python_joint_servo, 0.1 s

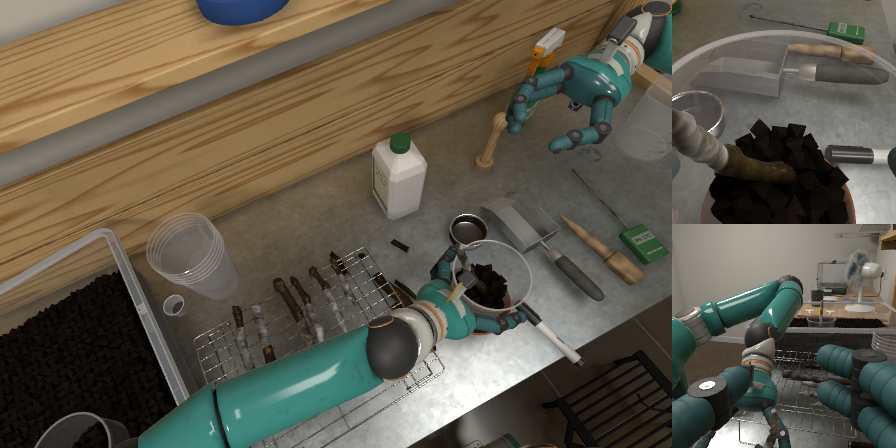R joints 154 80 -132 75 30 93 172, 497 -188 323, -27 96 -5, 96 27 3, 38, tips 0 -28 145, 12 27 147, -12 27 146. L joints 126 64 -87 131 -108 22 -54, 400 -96 106, 15 -85 -51, -98 -18 1, 123, tips 0 70 146, 12 -69 147, -12 -70 147. Torso joints 381. Camera 296 156 698, 47 -13 -87, -43 -90 -10
right.servo_j([2.686, 1.389, -2.309, 1.308, 0.519, 1.622, 3.006])
right.gripper.move(0.038)
right.move_thumb(0.000, -0.028, 0.145)
right.move_index(0.012, 0.027, 0.147)
right.move_middle(-0.012, 0.027, 0.146)
left.servo_j([2.203, 1.118, -1.512, 2.293, -1.892, 0.382, -0.945])
left.gripper.move(0.123)
left.move_thumb(0.000, 0.070, 0.146)
left.move_index(0.012, -0.069, 0.147)
left.move_middle(-0.012, -0.070, 0.147)
torso.move(0.381)

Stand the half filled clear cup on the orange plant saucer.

right.move_thumb(0.000, -0.029, 0.145)
right.move_middle(-0.012, 0.026, 0.146)
left.move_thumb(0.000, 0.071, 0.145)
left.move_index(0.012, -0.070, 0.147)
